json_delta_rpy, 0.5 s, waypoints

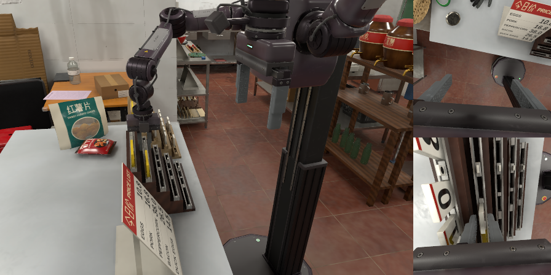R 528 -92 198, 0 0 -100, -99 11 0, 19. L 406 454 546, 0 0 -100, 0 -100 0, 110. Base. Camera 664 895 743, -31 -83 -46, -94 34 3

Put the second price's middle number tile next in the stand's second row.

{"right": {"position": {"x": -3.7, "y": -9.6, "z": 32.5}}, "left": {"position": {"x": -0.2, "y": -0.2, "z": 0.1}, "rotation": {"roll": 0.1, "pitch": -0.1, "yaw": 0.0}}, "base": {"forward": 0.1, "left": 0.1, "turn_left": 0.0}}
